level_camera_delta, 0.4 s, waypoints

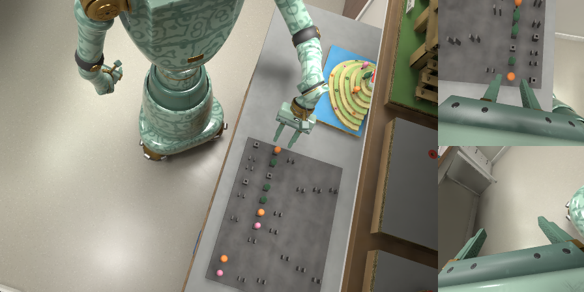R -356 1415 908, -11 53 84, 87 47 -18, 110. L 324 1014 402, -19 87 -45, -92 1 40, 39. Base. Camera 1945, 11 93 35, 99 -11 0

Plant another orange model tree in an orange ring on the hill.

L494540489500500500490 B500500500
